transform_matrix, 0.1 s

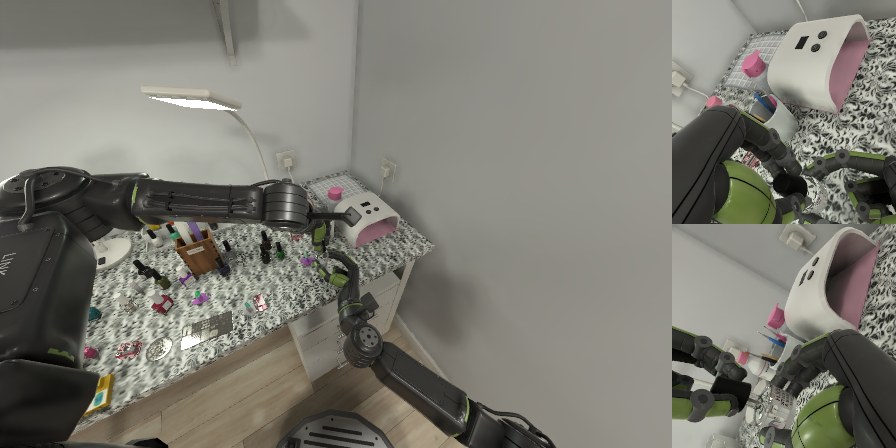R 468 86 870, 53 84 9, 84 -51 -16, 30, tips 14 21 124, 24 66 125, 5 66 125, -10 43 56, -22 42 51. L 471 90 922, 1 -6 -100, -100 5 -1, 14, tips 15 -29 124, 24 -57 125, 7 -60 125, -10 -43 56, -22 -42 51. Base. Head 7 42. Camera 105 11 1329, 73 9 -67, 12 -99 0
right matrix: 0.084 0.844 0.530 0.468 -0.162 -0.513 0.843 0.086 0.983 -0.157 0.094 0.870; gripper: 0.030; thumb: 0.014 0.021 0.124; index: 0.024 0.066 0.125; middle: 0.005 0.066 0.125; ring: -0.010 0.043 0.056; little: -0.022 0.042 0.051
left matrix: -0.052 -0.999 0.009 0.471 -0.997 0.051 -0.057 0.090 0.056 -0.012 -0.998 0.922; gripper: 0.014; thumb: 0.015 -0.029 0.124; index: 0.024 -0.057 0.125; middle: 0.007 -0.060 0.125; ring: -0.010 -0.043 0.056; little: -0.022 -0.042 0.051
base: 0.000 0.000 0.000
head: 0.120 0.739

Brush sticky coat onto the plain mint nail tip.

right gripper: 0.015; thumb: 0.017 0.059 0.110; index: 0.021 0.048 0.118; middle: 0.005 0.048 0.117; little: -0.021 0.041 0.052
left matrix: -0.052 -0.999 0.009 0.471 -0.997 0.051 -0.057 0.090 0.057 -0.012 -0.998 0.922; gripper: 0.000; thumb: 0.016 -0.045 0.119; index: 0.023 -0.052 0.123; middle: 0.006 -0.047 0.119; ring: -0.010 -0.042 0.056; little: -0.021 -0.041 0.051
head: 0.118 0.738
